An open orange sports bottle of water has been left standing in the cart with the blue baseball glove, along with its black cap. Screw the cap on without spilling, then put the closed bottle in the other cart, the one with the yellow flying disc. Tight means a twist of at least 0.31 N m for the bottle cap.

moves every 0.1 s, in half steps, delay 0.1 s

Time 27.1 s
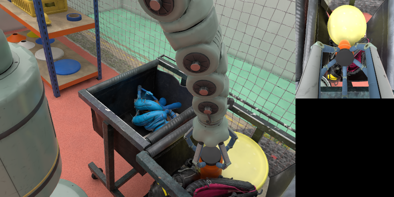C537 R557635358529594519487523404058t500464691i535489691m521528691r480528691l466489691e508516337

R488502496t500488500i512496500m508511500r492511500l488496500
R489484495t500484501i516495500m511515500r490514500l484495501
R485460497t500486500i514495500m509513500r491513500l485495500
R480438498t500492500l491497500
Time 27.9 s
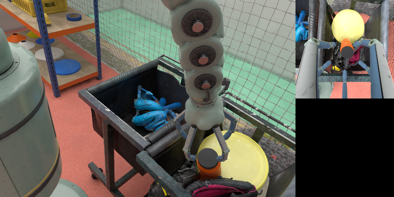C537 R547614356529594518487523403100t500444691i553483691m533546691r467545691l447483691e503493333

R483446500
R488474504
hold
hold
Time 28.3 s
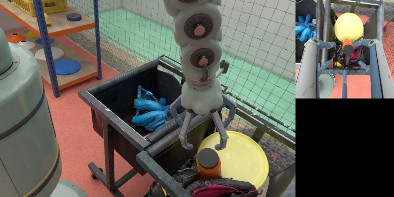C537 R544607356529594519487523404100t500444691i553483691m533546691r467545691l447483691e499487332

hold
hold
hold
hold
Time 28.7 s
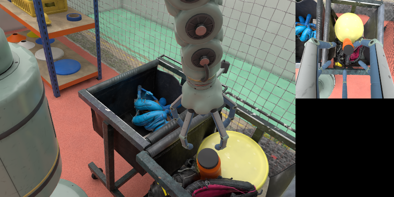C537 R545607356528594519487523404100t500444691i553483691m533546691r467545691l447483691e499487332

hold
hold
hold
hold
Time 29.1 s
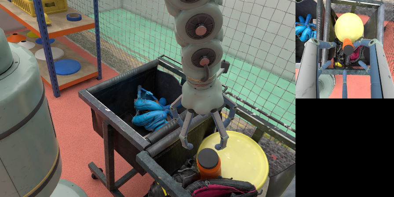C537 R545607356528594519488523404100t500444691i553483691m533546691r467545691l447483691e499487332

done
